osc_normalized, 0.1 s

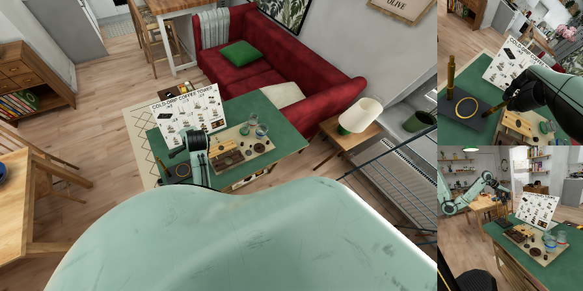R 491 -174 242, 0 0 -100, 97 -26 0, 0, tips 9 48 149, 31 63 150, 8 53 88, -13 50 78. Camera 83 -41 953, 40 -30 -86, -60 -80 0

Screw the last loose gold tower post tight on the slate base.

[0.000, 0.000, 0.000, 0.000, 0.000, 0.000, 1.00, 0.000, 0.000, 0.000, 0.000, 0.000, 0.000, 0.000, 0.000, 0.000, 0.000, 0.000, 0.000]
